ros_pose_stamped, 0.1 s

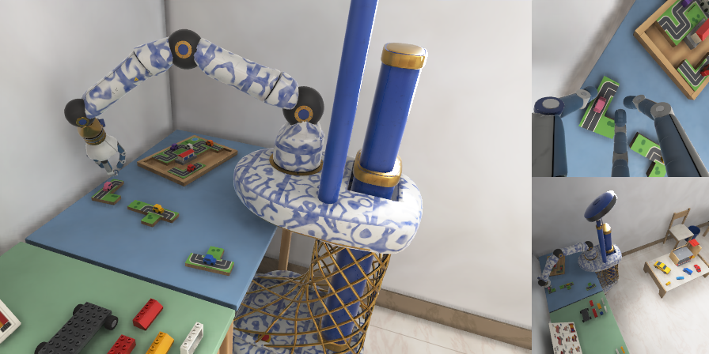R 620 111 827, 6 -44 -90, -100 -6 -4, 32, tips 0 -45 146, 12 7 146, -12 7 146. Base. Camera -117 944 1436, 23 -83 -51, -95 -31 7
pose: {position: {x: 0.6203, y: 0.1109, z: 0.8275}, orientation: {x: 0.707, y: -0.670, z: 0.177, w: 0.142}}
gripper: {position: 0.0323}
thumb: {thumb_x: 0.0000, thumb_y: -0.0451, thumb_z: 0.1464}
index: {index_x: 0.0119, index_y: 0.0068, index_z: 0.1465}
middle: {middle_x: -0.0118, middle_y: 0.0068, middle_z: 0.1464}
base: {forward: 0.0000, left: 0.0000, turn_left: 0.000}

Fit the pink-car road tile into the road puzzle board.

pose: {position: {x: 0.6220, y: 0.1337, z: 0.8115}, orientation: {x: 0.710, y: -0.656, z: 0.189, w: 0.172}}
gripper: {position: 0.0328}
thumb: {thumb_x: 0.0000, thumb_y: -0.0455, thumb_z: 0.1456}
index: {index_x: 0.0119, index_y: 0.0067, index_z: 0.1464}
middle: {middle_x: -0.0122, middle_y: 0.0069, middle_z: 0.1463}
